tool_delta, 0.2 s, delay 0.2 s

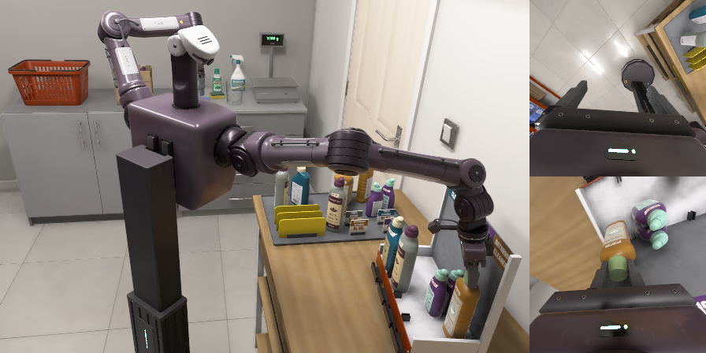R 546 705 854, 20 98 -6, 30 0 96, 32. L -278 482 1690, 0 100 0, 80 0 -61, 110. Base. Camera 959, 2 45 89, 100 -3 0

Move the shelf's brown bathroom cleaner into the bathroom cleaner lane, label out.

R500500500500500500520 L500500500500500500500 B500500500
